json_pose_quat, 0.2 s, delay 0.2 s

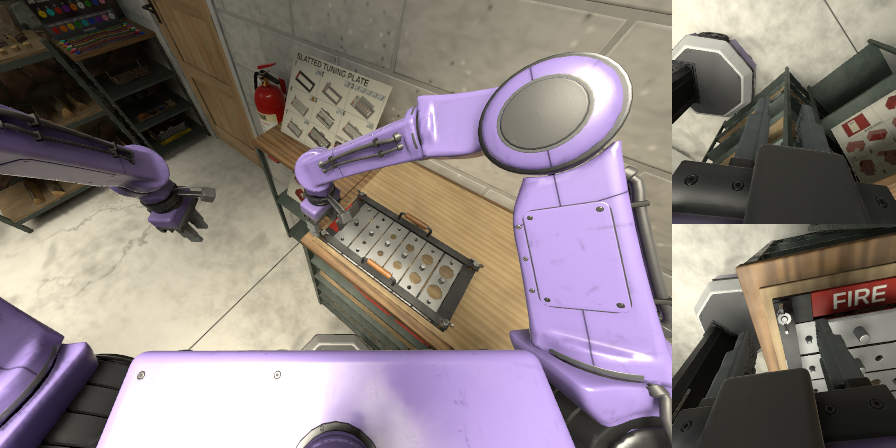R 454 35 95, 0 0 -100, 77 -64 1, 60. L 409 354 130, -1 0 -100, 100 -4 -1, 28. Base. Head 0 58. Camera 119 0 628, 53 0 -85, 0 -100 0
{"right": {"position": [0.454, 0.035, 0.095], "rotation": [0.003, 0.905, 0.425, 0.001], "gripper": 0.060}, "left": {"position": [0.409, 0.354, 0.130], "rotation": [0.002, -0.720, -0.694, 0.002], "gripper": 0.028}, "base": [0.000, 0.000, 0.000], "head": [-0.002, 1.012]}

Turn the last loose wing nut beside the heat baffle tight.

{"right": {"position": [0.454, 0.035, 0.169], "rotation": [0.002, 0.905, 0.426, 0.000]}}
